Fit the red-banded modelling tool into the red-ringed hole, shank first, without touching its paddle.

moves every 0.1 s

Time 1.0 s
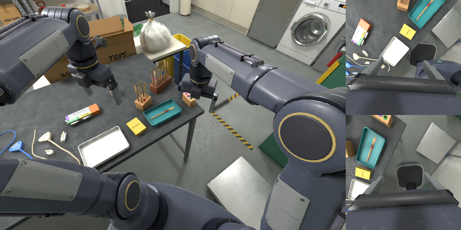C553 R522615347500600500593500464110e549542274 L441597341500600500593500464110e432536263

R501499499500500500460 L501499499
R497501503500502501460
R490505510499505502460
R482511519498508504500
R475516527498511506500
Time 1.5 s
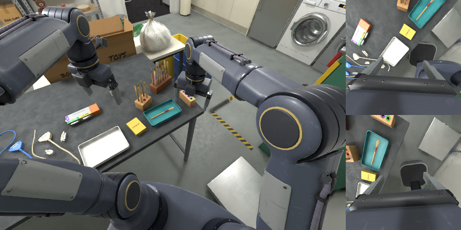C553 R516619353496600498590503456110e546546280 L441597341500600500593500464110e432536263

R472521532498512506500
R472523532498512506500
R472525531498512506500
R474527530498512506460
R475529528498512507460
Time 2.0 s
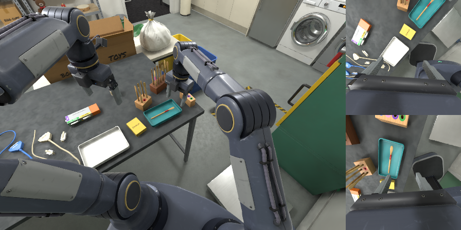C553 R501632370485599495577509437061e537565298 L442597341500600500593500464110e432536263

R475532527498513507460
R477534525498514507472
R480538522498514507500
R486534516498512506500
R491529510498511506500
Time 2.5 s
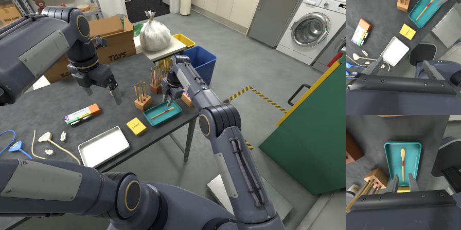C553 R491651382472596495559513420026e532589310 L442597341500600500593500464110e432536263

R495520505499507504500
R498514501
R499507500
R501503499
R501501499
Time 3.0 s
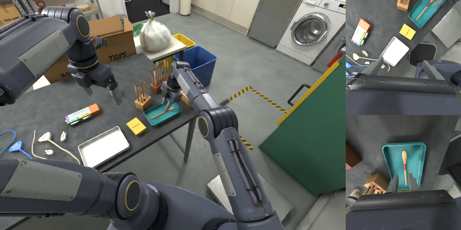C553 R490657383470595495555513418026e532594311 L442597341500600500593500464110e432536263

hold
hold
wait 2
R501499498
R501498497
R501498497
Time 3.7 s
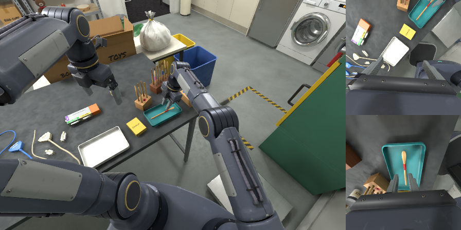C553 R490656383470595495555513418026e533593311 L442597341500600500593500464110e432536263

hold
hold
R499505497501500500493
R497511495
R497515495
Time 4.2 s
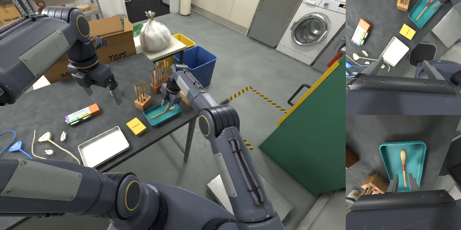C553 R489660382470595496555514418026e532591311 L442597341500600500593500464110e432536263

R498518496
R499516497
R500512498500501500500
R500507499
R500504499
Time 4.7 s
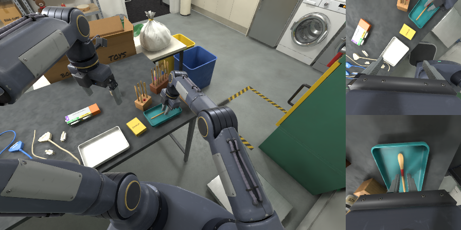C553 R489667381470595496554514417019e532593311 L442597341500600500593500464110e432536263

hold
hold
R501499499500500500481
hold
hold
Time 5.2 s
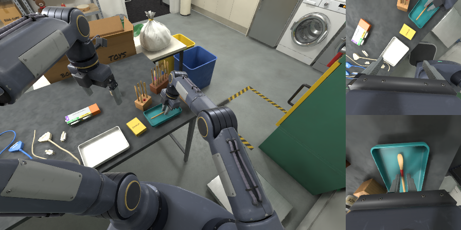C553 R489667381470595496554514417010e532594311 L442597341500600500593500464110e432536263

hold
hold
hold
hold
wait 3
R500490498502498500500
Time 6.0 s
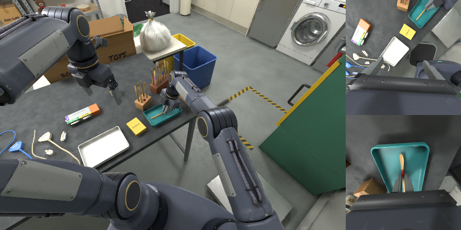C553 R489667381470595496554514417007e532594311 L442597341500600500593500464110e432536263

R500481498504497500500
R500475498508493500500
R500475498512490500500
R499476498515488499500
R498478499515488499500
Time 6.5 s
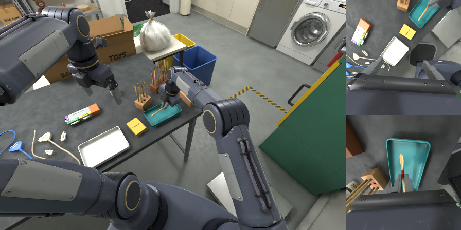C553 R488656381470595508566527430007e533578306 L442597341500600500593500464110e432536263

R498481499515488499500
R498482499515488499500
R497483499515488499500
R496484499515488499500
R497485500515488500500
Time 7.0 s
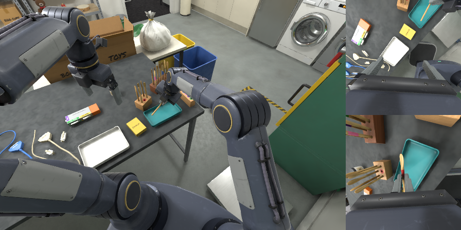C553 R486647381468591527579541456007e536566298 L442597341500600500593500464110e432536263

R497485500515488500500
R497487500515489499500
R495488500515489499500
R494488501515488499500
R495489501514488500500
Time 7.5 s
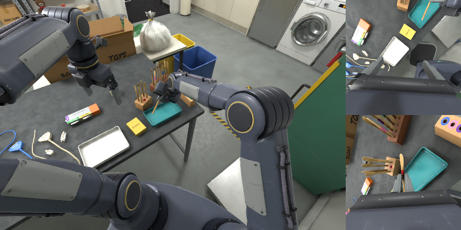C553 R484640382462581544587548487007e541559294 L442597341500600500593500464110e432536263

R495490501515488500500
R495491501515488499500
R494491501515488499500
R494492502515488500500
R494493502515488500500
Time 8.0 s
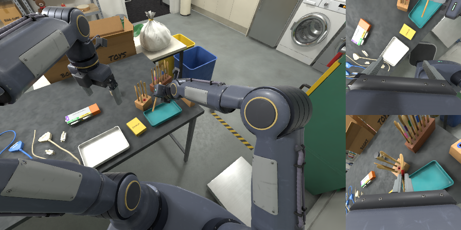C553 R480636383451568555586546520007e549558295 L442597341500600500593500464110e432536263

R494494502515488499500
R493494502515488499500
R493495503515488500500 L500499498
R493495503515488500500
R493496503515488500500
